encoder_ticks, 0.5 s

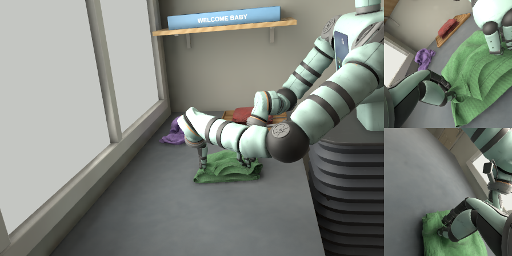R joints 43 11 -59 103 45 -91 60, 382 105 819, 1 -1 -100, 71 71 0, 3, tips 12 23 105, 18 37 104, 3 39 106. L joints 49 37 -41 80 102 -78 -26, 523 115 819, 0 0 -100, -17 99 0, 0, tips 18 -39 103, 18 -53 104, 6 -40 105. Torso joints 251. Base. Camera 323 1092 1290, 21 -92 -32, -98 -19 -9
2541,2169,1382,3222,2556,1009,2730,3,12,23,105,18,37,104,3,39,106,2605,2465,1584,2954,3208,1164,1756,0,18,-39,103,18,-53,104,6,-40,105,251,0,0,2048

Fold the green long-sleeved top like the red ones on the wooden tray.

2544,2172,1395,3245,2578,976,2739,0,16,53,93,15,21,95,5,29,100,2616,2472,1583,2970,3215,1154,1780,0,16,-59,91,17,-41,100,5,-32,101,251,0,0,2048
